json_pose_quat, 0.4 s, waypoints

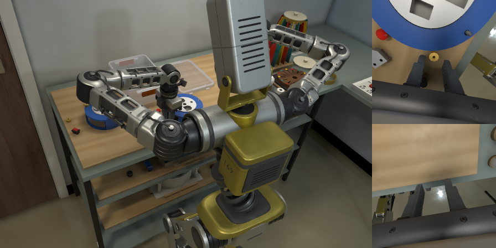R 370 -310 986, 0 0 -100, 11 -99 0, 37. L 347 86 879, 0 0 -100, -98 -20 0, 31. Base. Camera -512 498 1705, 65 -38 -66, -44 -89 7
{"right": {"position": [0.370, -0.310, 0.986], "rotation": [0.002, 0.999, 0.054, 0.002], "gripper": 0.037}, "left": {"position": [0.347, 0.086, 0.879], "rotation": [0.001, 0.775, -0.632, -0.002], "gripper": 0.031}, "base": [0.000, 0.000, 0.000]}

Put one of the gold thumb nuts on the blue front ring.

{"right": {"rotation": [0.003, 0.998, 0.055, 0.001]}, "left": {"position": [0.348, 0.086, 0.858], "rotation": [-0.002, 0.844, -0.536, 0.001]}}
